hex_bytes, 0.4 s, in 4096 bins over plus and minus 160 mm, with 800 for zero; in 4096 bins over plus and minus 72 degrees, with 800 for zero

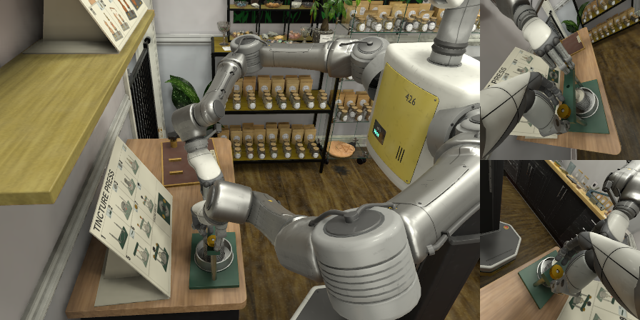R -62 668 794, 0 100 0, 49 0 -87, 43, tips 14 21 134, 26 80 135, 6 80 136, -11 44 71. L -54 669 644, 0 100 -1, 50 -1 -86, 43, tips 14 -21 134, 26 -80 135, 6 -81 135, -11 -43 71. Base. Camera 1600, 1 56 83, 100 -2 0

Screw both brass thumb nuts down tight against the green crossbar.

8087FD8228067FF3839698008008008008008008008008008008008007FC7F98227F57FC3C094E800800800800800800800800800800800800800800800
